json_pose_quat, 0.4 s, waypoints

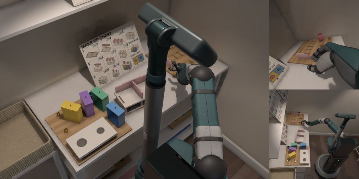R 549 606 905, -2 84 -54, 99 -3 -10, 22, tips 15 29 124, 21 65 125, 4 65 126. Base. Camera -414 -154 1980, 45 52 -73, 76 -65 0
{"arm": {"position": [0.549, 0.606, 0.905], "rotation": [0.364, -0.646, -0.592, -0.315], "gripper": 0.022, "thumb": [0.015, 0.029, 0.124], "index": [0.021, 0.065, 0.125], "middle": [0.004, 0.065, 0.126]}, "base": [0.000, 0.000, 0.000]}

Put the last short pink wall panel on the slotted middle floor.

{"arm": {"thumb": [0.016, 0.029, 0.124], "middle": [0.004, 0.065, 0.125]}, "base": [0.106, 0.005, 0.100]}
